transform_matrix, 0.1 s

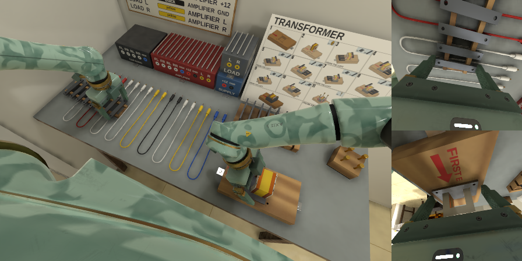R 328 -68 48, 0 -57 -82, 100 0 0, 110. L 386 487 24, 0 0 -100, 100 -5 0, 95. Base. Head 25 60. Camera 128 29 576, 46 22 -86, 43 -90 0
right matrix: -0.002 1.000 0.003 0.328 0.821 0.003 -0.571 -0.068 -0.571 0.001 -0.821 0.048; gripper: 0.110
left matrix: 0.050 0.999 0.000 0.386 0.999 -0.050 0.000 0.487 0.000 0.000 -1.000 0.024; gripper: 0.095
base: 0.000 0.000 0.000
head: 0.442 1.039

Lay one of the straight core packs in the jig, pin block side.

right matrix: -0.001 1.000 0.003 0.328 0.820 0.002 -0.572 -0.067 -0.572 0.002 -0.820 0.051
left matrix: 0.054 0.999 0.004 0.387 0.999 -0.054 0.002 0.486 0.002 0.004 -1.000 0.027; gripper: 0.085
head: 0.444 1.037
